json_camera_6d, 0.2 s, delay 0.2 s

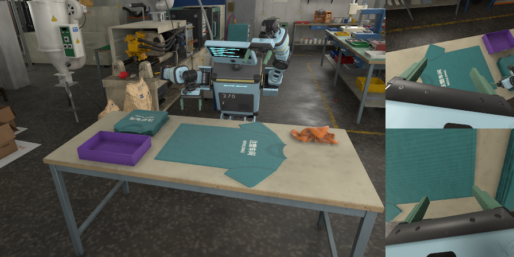R -10 -131 1742, 3 90 42, -99 -4 16, 103. L 314 -338 1377, -41 90 -14, -74 -24 63, 103. Base. Camera 788, -3 -90 -43
{"right": {"position": [-0.010, -0.131, 1.742], "rotation": [-0.165, 0.423, -0.891, -0.986, -0.043, 0.162], "gripper": 0.103}, "left": {"position": [0.314, -0.338, 1.377], "rotation": [-0.531, -0.361, -0.767, -0.742, -0.238, 0.626], "gripper": 0.103}, "base": [0.000, 0.000, 0.000]}

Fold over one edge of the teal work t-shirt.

{"right": {"position": [-0.027, -0.129, 1.746], "rotation": [0.071, 0.422, -0.904, -0.997, 0.059, -0.051], "gripper": 0.094}, "left": {"position": [0.352, -0.298, 1.420], "rotation": [-0.698, -0.287, -0.656, -0.608, -0.248, 0.754], "gripper": 0.094}, "base": [0.000, 0.000, 0.000]}
